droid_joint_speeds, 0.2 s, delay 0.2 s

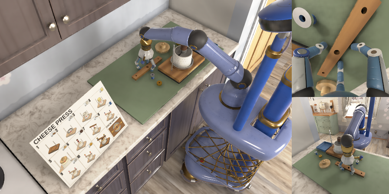R joints -35 44 -30 77 23 65 3, 587 164 31, 0 0 -100, 100 0 0, 67, tips 0 -46 146, 34 20 146, -33 20 146. Torso joints 506. Base. Camera -229 1039 1231, 43 -45 -78, -74 -68 -1

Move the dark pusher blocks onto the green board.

[0.04, -0.24, -0.02, -0.20, -0.15, 0.39, -0.07, 0.63, 0.000, 0.018, 0.000, 0.000, 0.000, 0.000, 0.000, 0.000, 0.000, 0.000, 0.000, 0.000, 0.00]
